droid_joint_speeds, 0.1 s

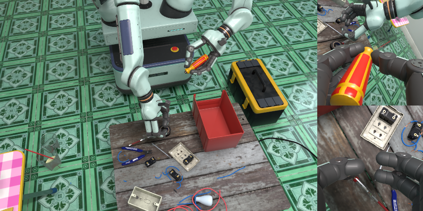R joints -27 62 -37 83 45 39 -12, 756 -69 102, 30 31 -90, 83 -56 8, 15, tips 0 -20 159, 15 18 160, -15 18 160. L joints 1 28 -9 121 66 53 -18, 594 75 280, 36 -81 -46, -42 -58 70, 5, tips 0 11 173, 15 -18 178, -15 -15 180. Torso joints 17. Camera 1300 -205 999, -60 13 -79, 22 98 -1

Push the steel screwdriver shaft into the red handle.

[-0.18, 0.56, -0.57, -0.70, -0.47, 0.68, 1.01, 0.90, 0.000, 0.000, 0.000, 0.000, 0.000, 0.000, 0.000, 0.000, 0.000, 0.00, 0.00, 0.00, 0.00, 0.00, 0.00, 0.00, 1.00, 0.000, 0.000, 0.000, 0.000, 0.000, 0.000, 0.000, 0.000, 0.000, 0.000]
